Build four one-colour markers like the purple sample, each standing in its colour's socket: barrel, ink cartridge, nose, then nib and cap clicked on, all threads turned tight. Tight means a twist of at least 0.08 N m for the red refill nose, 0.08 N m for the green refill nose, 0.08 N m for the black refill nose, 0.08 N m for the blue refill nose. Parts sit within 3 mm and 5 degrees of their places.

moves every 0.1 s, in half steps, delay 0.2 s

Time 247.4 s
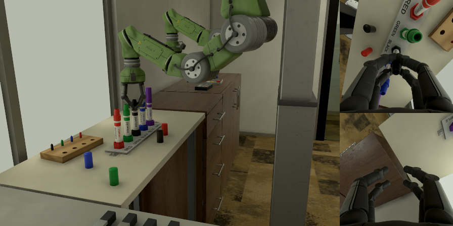C515 R504550639500600500425500434031t519476647i518524646m482523647r482477646e558511590 L466570538500600500400500500000t518504646i518494646m482495646r482505646e525530494

L502500499500616500500
L502500499500616500500
L502498499501608502500
L501498497501566502500
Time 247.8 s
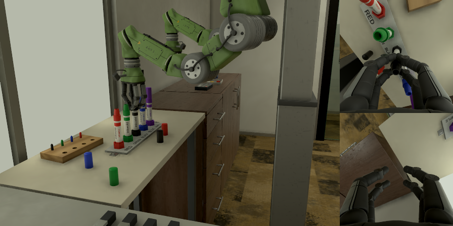C515 R504550639500600500424500434031t519476647i518524646m482523647r482477646e558511590 L466570538500600500436500577000t518504646i518494646m482495646r482505646e525530494

L501498497500522500500
Lt500482490i500527484m500528483r500472483
Lt500486492i500522488m500523487r500477487
Lm500522487
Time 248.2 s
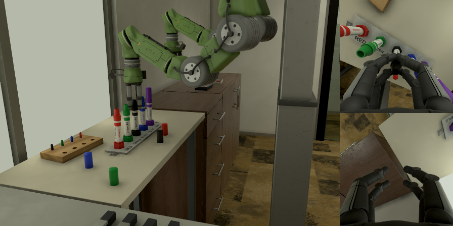C515 R504550639500600500425500434031t519476647i518524646m482523647r482477646e558511590 L466570538500600500483500599000t518504646i518494646m482495646r482505646e525532494

Lt500492495i500515492m500515491r500484491
Lt500502499i500502498m500502497r500498497
Lt500508501i500493501m500492500r500508500
Lt500508501i500492501m500492501r500508501
Li500493501r500507501
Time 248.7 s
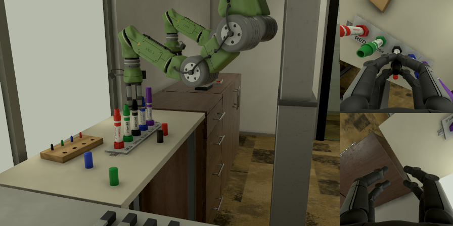C515 R504550639500600500425500434031t519476647i518524646m482523647r482477646e558511590 L466570538500600500482500598000t519507646i518494646m482494646r482506646e525532494

hold
hold
L502500499500492500500
L502500499500452500500
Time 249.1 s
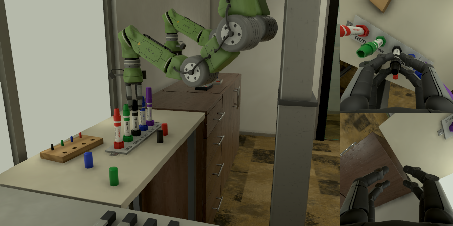C515 R504550639500600500425500434031t519476647i518524646m482523647r482477646e558511590 L466570538500600500482500598012t519514647i518487647m482487647r482514647e525532494

L502498499500408500500
L501498497500388500500
L502500496500386500500
L503500498500386500500
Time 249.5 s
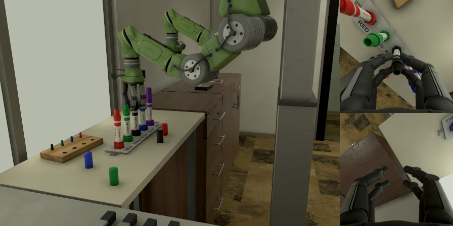C515 R504550639500600500425500434031t519476647i518524646m482523647r482477646e558511590 L466570538500600500440500580012t519514647i518486647m482487647r482514647e525530494

L502498499500384500500
L501498497500384500500
L501500497500384500500
L502500499500384500500
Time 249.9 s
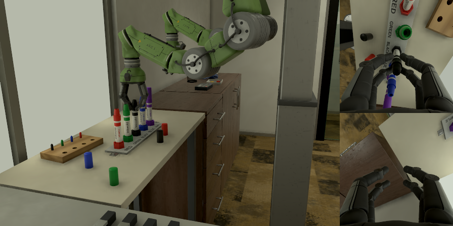C515 R504550639500600500425500434031t519476647i518524646m482523647r482477646e558511590 L466570538501600500400501504012t519514647i518486647m482487647r482514647e526526493

L502498499500386500500e502490499
L502498499500386500500
L502498499500384500500
L502498499500386500500
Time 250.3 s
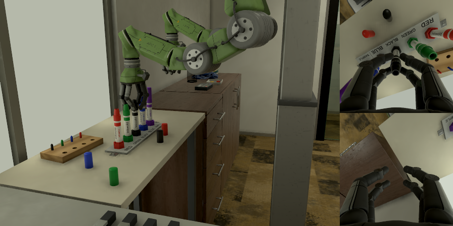C515 R504550639500600500425500434031t519476647i518524646m482523647r482477646e558511590 L466570538500600500433500426012t519514647i518486647m482487647r482514647e527522493

L501500497500386500500
L501500497500386500500
L502498499500384500500
L502498499500384500500e500492500
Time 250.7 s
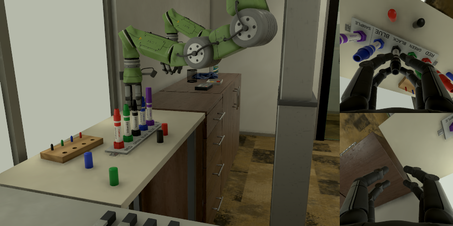C515 R504550639500600500425500434031t519476647i518524646m482523647r482477646e558511590 L466570538500600500514500401012t519514647i518486647m482487647r482514647e527518492

L502498499500384500500
L501498497500386500500
L502500496500386500500
L503500498500384500500
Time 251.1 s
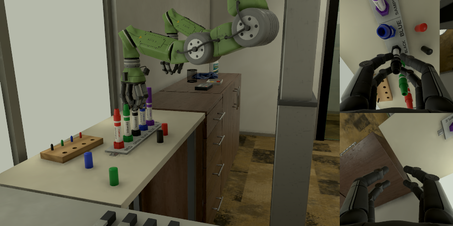C515 R504550639500600500425500434031t519476647i518524646m482523647r482477646e558511590 L466570538500600500586500448012t519514647i518486647m482487647r482514647e528515492

L502498499500384500500
L502498499500386500500
L501500497500394500500
L501500497500434500500
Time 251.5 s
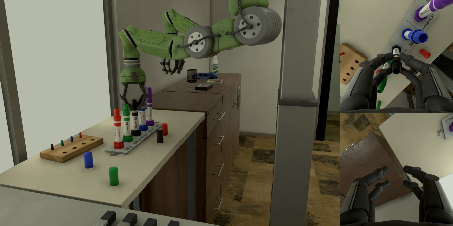C515 R504550639500600500425500434031t519476647i518524646m482523647r482477646e558511590 L466570538501600500594499533012t519514647i518486647m482487647r482514647e528510492

L502498499500476500500
hold
hold
Lt500497500i500503500m500503500r500497500
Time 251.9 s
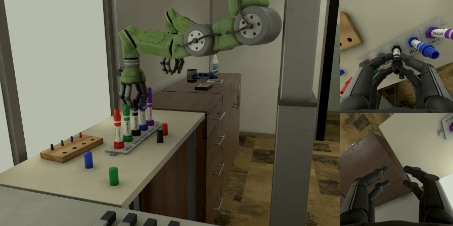C515 R504550639500600500425500434031t519476647i518524646m482523647r482477646e558511590 L466570538501600500573499568012t519514647i518486647m482487647r482514647e528509492

Lt500495500i500505500m500505500r500495500e500508500
Lt500495500i500505500m500506500r500495500
Lt500495500i500505500m500506500r500495500
Lt500495500i500505500m500505500r500495500
Lt500499499i500501499m500502499r500499499
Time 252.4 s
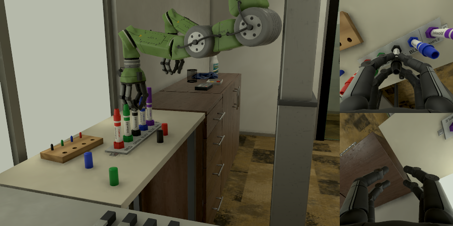C515 R504550639500600500425500434031t519476647i518524646m482523647r482477646e558512590 L466570538501600500574500568004t519510647i518490647m482491647r482510647e528510492

Lt500491496i500514494m500514494r500486494
Lt500483491i500525486m500525486r500475486
Lt500480489i500528483m500528482r500471483
Li500527483m500528482
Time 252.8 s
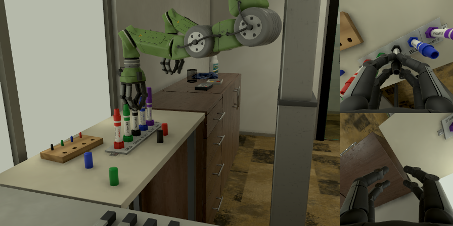C515 R504550639500600500425500434031t519476647i518524646m482523647r482477646e558511590 L466570538501600500574500568000t519506646i518493646m482494646r482507646e528510492

L501498497501508502500t500481489i500528483r500472483
L501498497501548502500m500529482
L502500499500592500500t500480488i500529482r500471482
L502500499500612500500t500479488i500530481m500529481r500472482
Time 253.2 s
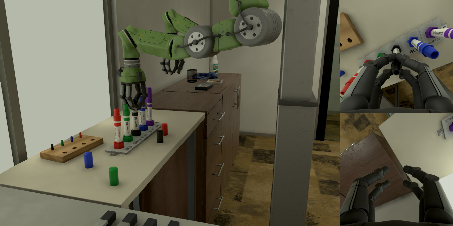C515 R504550639500600500425500434031t519476647i518524646m482523647r482477646e558511590 L466570538500600500575500566000t519505646i518495646m482496646r482506646e528510492

L502498499500616500500
L502498499500616500500
L502500499500614500500
L502500496500614500500
